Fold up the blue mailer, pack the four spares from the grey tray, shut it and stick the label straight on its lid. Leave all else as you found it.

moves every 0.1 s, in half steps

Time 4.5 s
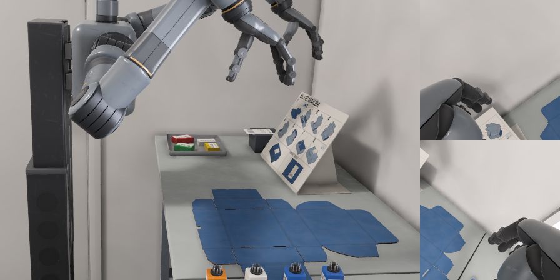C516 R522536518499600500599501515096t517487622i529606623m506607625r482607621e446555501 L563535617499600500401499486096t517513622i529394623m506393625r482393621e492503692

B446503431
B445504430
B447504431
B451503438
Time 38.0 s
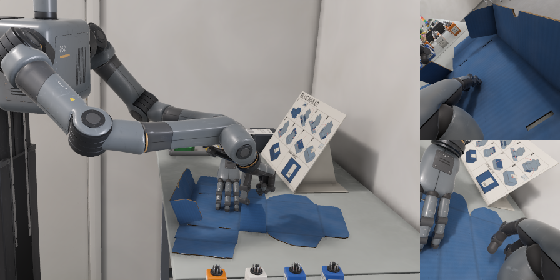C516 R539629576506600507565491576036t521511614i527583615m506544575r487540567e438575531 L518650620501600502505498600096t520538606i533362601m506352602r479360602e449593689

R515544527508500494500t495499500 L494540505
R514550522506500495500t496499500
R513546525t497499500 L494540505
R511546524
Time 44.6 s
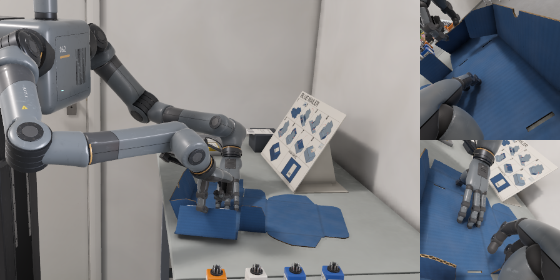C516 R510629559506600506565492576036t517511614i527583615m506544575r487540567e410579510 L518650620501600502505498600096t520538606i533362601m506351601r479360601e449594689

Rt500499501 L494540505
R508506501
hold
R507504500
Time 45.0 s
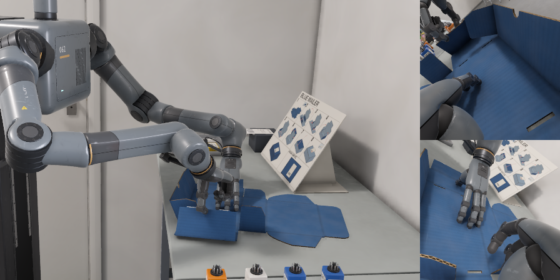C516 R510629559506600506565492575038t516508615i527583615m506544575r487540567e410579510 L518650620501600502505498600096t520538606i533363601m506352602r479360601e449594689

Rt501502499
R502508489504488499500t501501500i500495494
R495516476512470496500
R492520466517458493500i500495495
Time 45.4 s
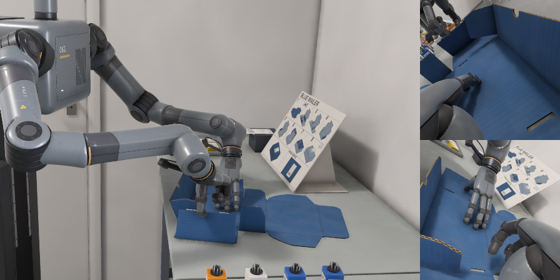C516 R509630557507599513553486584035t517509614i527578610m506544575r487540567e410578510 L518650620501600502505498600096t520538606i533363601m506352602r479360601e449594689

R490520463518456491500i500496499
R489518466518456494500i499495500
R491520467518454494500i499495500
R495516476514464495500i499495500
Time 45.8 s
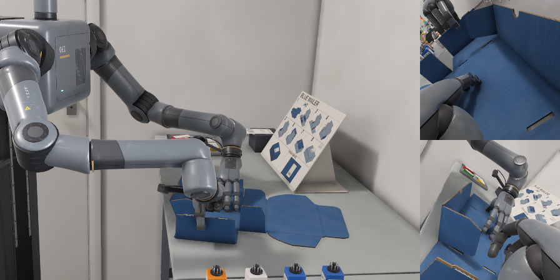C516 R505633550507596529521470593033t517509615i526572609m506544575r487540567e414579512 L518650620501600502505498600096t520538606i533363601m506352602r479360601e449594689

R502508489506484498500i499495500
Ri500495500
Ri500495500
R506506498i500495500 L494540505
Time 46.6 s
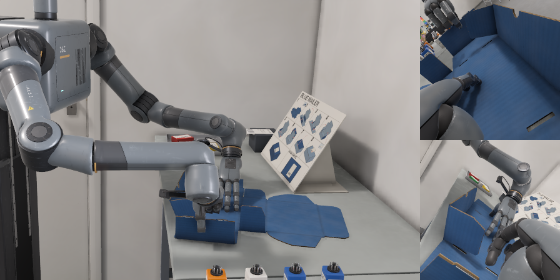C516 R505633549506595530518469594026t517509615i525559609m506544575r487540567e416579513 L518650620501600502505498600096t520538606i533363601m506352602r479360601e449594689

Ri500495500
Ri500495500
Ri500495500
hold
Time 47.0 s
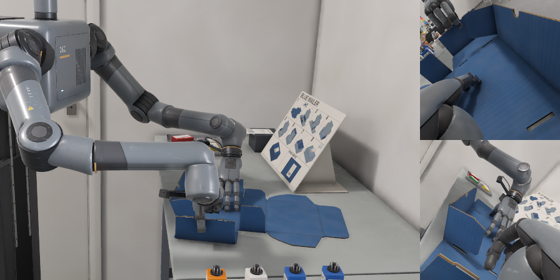C516 R505633549506595530518469594023t517509615i524553609m506544575r487540567e416579513 L518650620501600502505498600096t520538606i533363601m506352602r479360601e449594689

Rt500505500i500498498m500500499r500500499
Rt501512499i500495496m500500497r500500497
Rt501518497i499491493
Rt501515497m500500497r500500497
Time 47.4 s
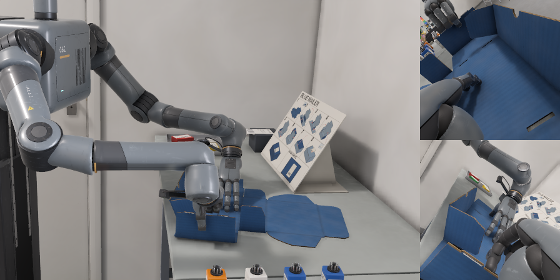C516 R505633549506595530518469594010t518519614i524547605m506544572r487540564e416579513 L518650620501600502505498600096t520538606i533363601m506352602r479360601e449594689

Rt501510496i500495497m500500497r500500497
Rt501510493i499491497m500500497r500500497
Rt501508494i500496500r500500499
Rt500500499i501514509m500499501r500500502
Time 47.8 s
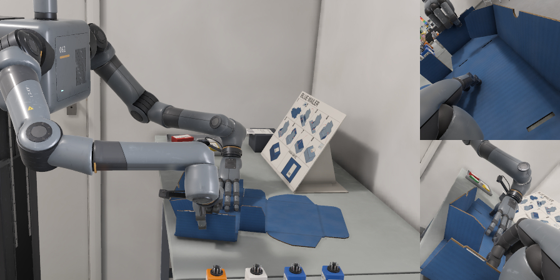C516 R505633549506595530518470594002t518525611i524542603m506545570r487540561e416579513 L518650620501600502505498600096t520538606i533363601m506352602r479360601e449594689

Rt500490502i503533512m500499504r500500505
Rt499486503i503537510r500500505
Rt499487502i502526504m500500504
Rt500490500m500500502
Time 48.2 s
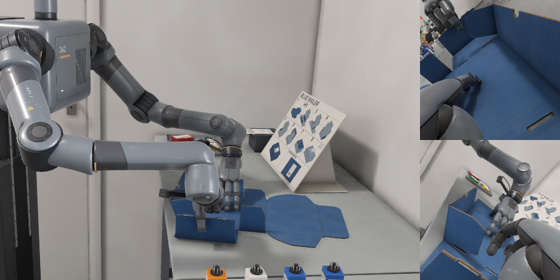C516 R505633549506595530518470594035t517510614i527580615m506544575r487540567e416579513 L518650620501600502505498600096t520538606i533363601m506352602r479360601e449594689

hold
hold
hold
Rt500501501
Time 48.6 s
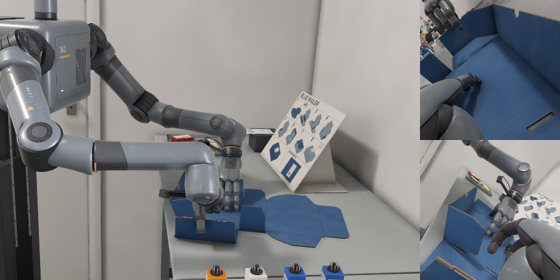C516 R505633549506595530518469594041t517506613i527582615m506544575r487540567e416579513 L518650620501600502505498600096t520538606i533363601m506352602r479360601e449594689

R506484498
R505444494t500502500
R502452469t500503500
R499508431
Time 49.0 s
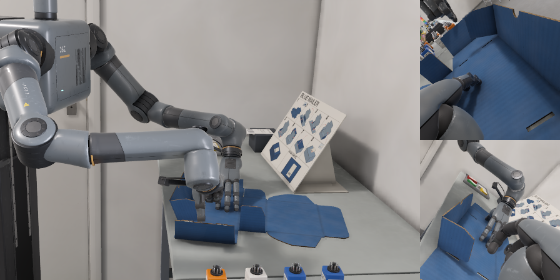C516 R504625545506595530517470594038t517509614i527582615m506544575r487540567e414576511 L518650620501600502505498600096t520538606i533363601m506352602r479360601e449594689

R500556433t500502500
R505572476
R507556517e512512516
R510522540e503506508
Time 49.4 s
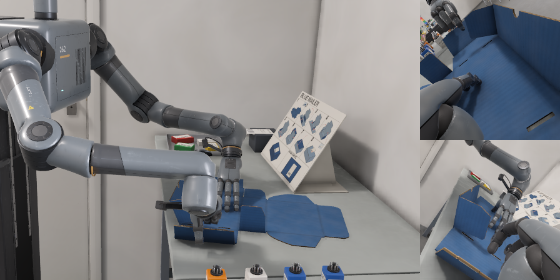C516 R504636542506595530518469593037t517510614i527582615m506544575r487540567e416579513 L518650620501600502505498600096t520538606i533363601m506352602r479360602e449594689

R510500537e498504501
R506500518
hold
hold
hold
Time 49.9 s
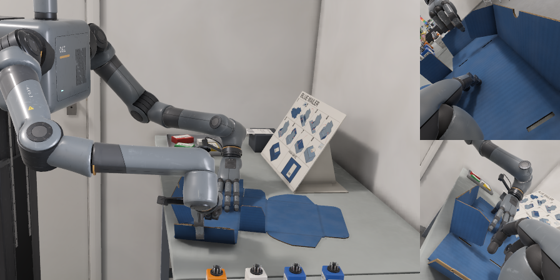C516 R504635545506595530518469594037t517510614i527582615m506544575r487540567e416579513 L518650620501600502505498600096t520538606i533363601m506352602r479360602e449594689

R506500505t500505494i500495494
R508496511
R508496514t500499501i500496496
R507496512i500496499
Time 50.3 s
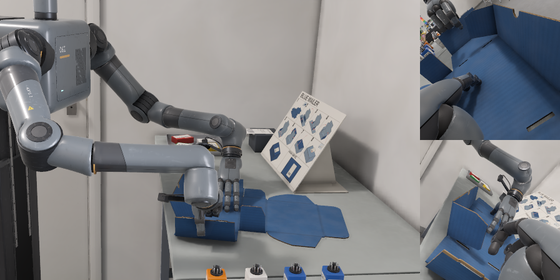C516 R504634548506595530518469594031t517513610i527577610m506544575r487540567e416579513 L518650620501600502505498600096t520538606i533363601m506352602r479360602e449594689

R507496510
R508498507i500495499
Ri499495499
Ri500495500
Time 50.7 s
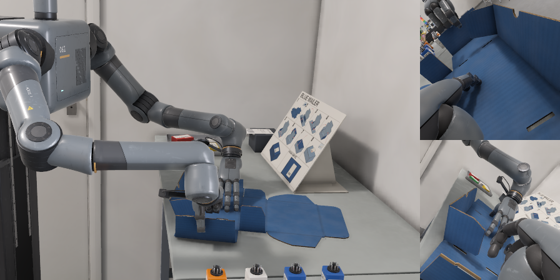C516 R504633549506595530518470594032t517509613i526572609m506544575r487540567e415579513 L518650620501600502505498600096t520538606i533363601m506352602r479360602e449594689

Ri500495500
Ri500495500
Ri500495500
Ri500495500
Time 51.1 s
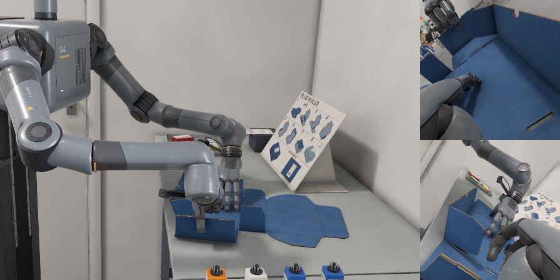C516 R504633549506595530518469594029t517509613i526565609m506544575r487540567e415579513 L518650620501600502505498600096t520538606i533363601m506352602r479360602e449594689

Ri500495500
Ri500495500
Ri500495500
Ri500495500
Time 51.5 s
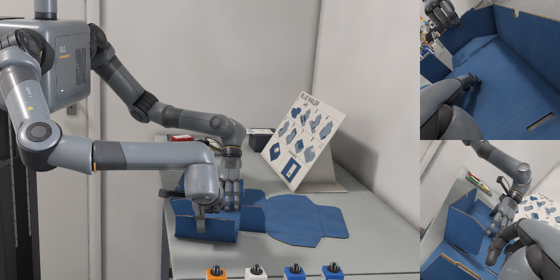C516 R504633549506595530518469594025t517510613i525559609m506544575r487540567e415579513 L518650620501600502505498600096t520538606i533363601m506352602r479360602e449594689

Ri500495500
Ri500495500
Ri500495500
Rt500503500i500499499
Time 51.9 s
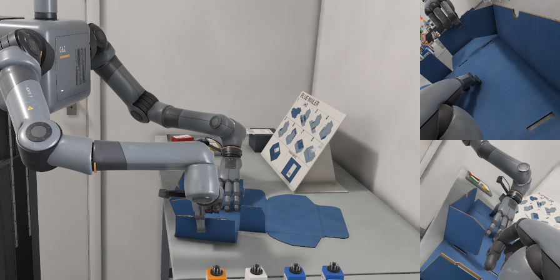C516 R505633549506595530518469594022t517510613i524553609m506544575r487540567e415579513 L518650620501600502505498600096t520538606i533363601m506352602r479360602e449594689

Rt500508499i500497497m500500498r500500498
Rt501514498i500493494m500500497r500500497
Rt501516497i499491494m500500497r500500497
Rm500500497r500500497
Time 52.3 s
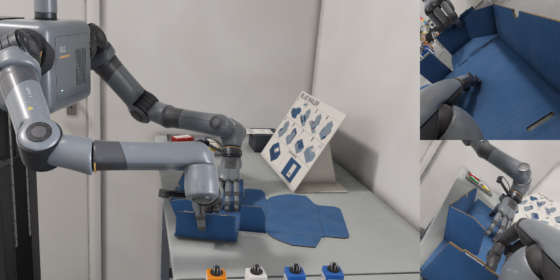C516 R505633549506595530518469594010t518519612i524547604m506544573r487540565e415579513 L518650620501600502505498600096t520538606i533363601m506352602r479360602e449594689

R506504501t501513491i499490496m500500497r500500497
Rt501514490i499492498m500500497r500500497
R508488507494498502500t501515491m500500497r500500497
R509460523481498504500m500500497
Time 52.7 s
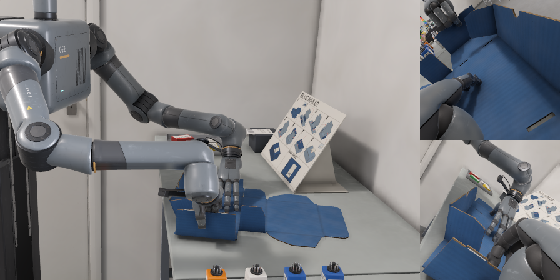C516 R504632549505596527518472594001t518526611i524542604m506545570r487540560e415578513 L518650620501600502505498600096t520538606i533363601m506352602r479360602e449594689

R511444539472500506500i499493495r500501497
R512446553474500505500m500500497
R513458565476498505500t501512492m500500497
R513470572474498505500r500501499
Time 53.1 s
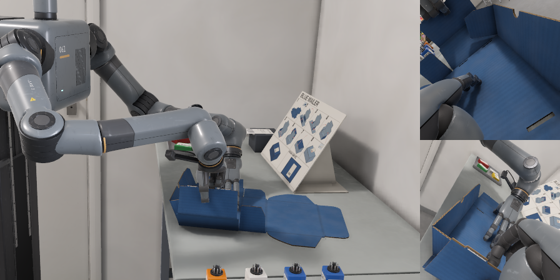C516 R505620558501600507518493598001t518527610i524542604m506546568r487541557e419573511 L518650620501600502505498600096t520538606i533363601m506352602r479360602e449594689

R514482577472500506500
R515494574474500505500
R510502554481498504500i499492493m500500498r500501499
R509504526
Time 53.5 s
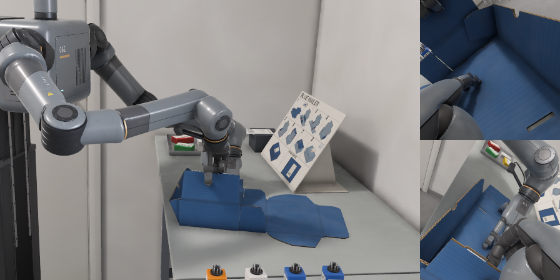C516 R507617572498599487518514597001t518527610i524542604m506546567r486542557e428570516 L518650620501600502505498600096t520538606i533363601m506352602r479360602e449594689

hold
hold
R506504501
hold
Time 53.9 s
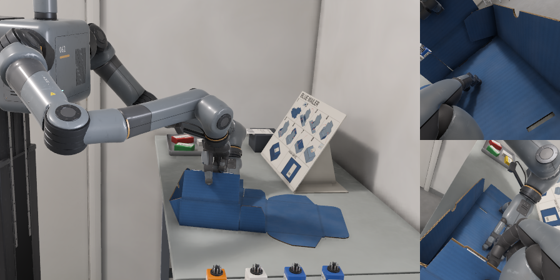C516 R507617572498599486518514597001t518527610i524543604m506547566r486543556e428570516 L518650620501600502505498600096t520538606i533363601m506352602r479360602e449594689

Rt501509496i500493496m500499499
Rt500504502i500506511m500498500r500500501
Rt499489512i502531523m500498503r500499503
Rt498472513i504551520m500497506r500499505
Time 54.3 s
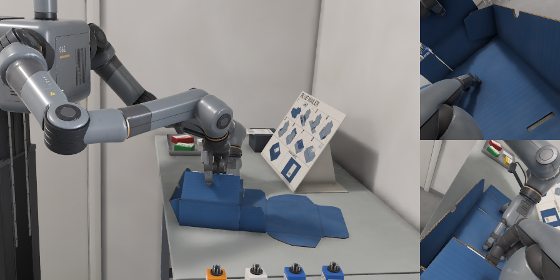C516 R507617573498599486518514597002t517527613i524546612m506546566r486543557e428570516 L518650620501600502505498600096t520538606i533363601m506352602r479360602e449594689

Rt498465507i504547507m500500506r500498509
Rt501474500i503531496m500500506r500498507
Rt502485497i502515496m500500504r500499505
hold
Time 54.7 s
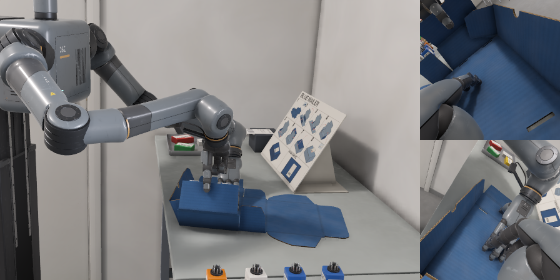C516 R507617573498599487518514597066t517490622i528600625m506544574r487540566e428570516 L518650620501600502505498600096t520538606i533363601m506352602r479360602e449594689

Rt500497499
Rt500500501
hold
hold
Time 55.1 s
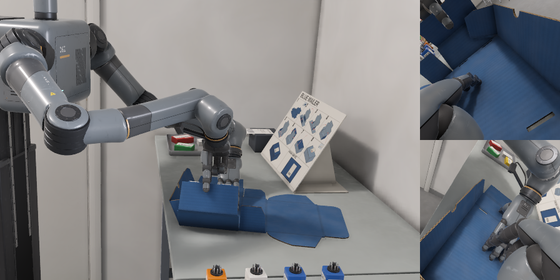C516 R507617573498599487518513597071t517486622i529603625m506544575r487540567e428570516 L518650620501600502505498600096t520538606i533363601m506352602r479360602e449594689

hold
hold
R506502498t500502501i500501500 L494534505i500499499m500502502r500499499
R506488498i500496501e504486495 L495506506i500498498m500503504r500498497
